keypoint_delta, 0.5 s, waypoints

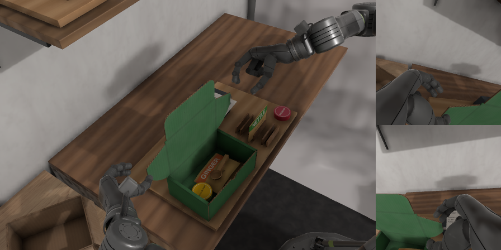R 116 595 715, -54 70 -46, -69 -5 72, 42, tips 15 18 124, 24 76 126, 6 75 125, -10 40 66, -21 39 59. L -153 640 468, 42 47 78, 88 0 -47, 42, tips 15 -18 124, 24 -75 125, 6 -76 125, -10 -40 66, -21 -39 60. Base. Camera 840, -4 72 69, 100 6 0

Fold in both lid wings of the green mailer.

R500571557459444478468450485t500500500i500500500m500500500r500500500l500501499 L500500500504500498496500502t500500500i500500500m500500500r500500500l500500500 B500500500
